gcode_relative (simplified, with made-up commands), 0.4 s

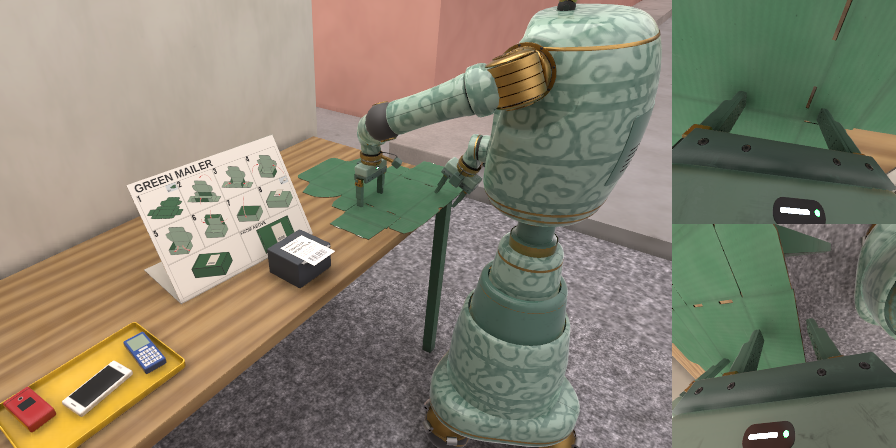R 301 -66 11, 43 -1 -90, -90 -1 -43, 61. L 494 83 15, 1 0 -100, 0 100 0, 99. Base. Camera -295 1218 764, 54 -66 -53, -78 -63 -2

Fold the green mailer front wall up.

T1 G91 G1 X9.0 Y0.2 Z19.2 A0.1 B-0.6 C0.0 S60.6
T2 G91 G1 X0.1 Y0.5 Z-0.5 A0.0 B0.0 C0.0 S100.0
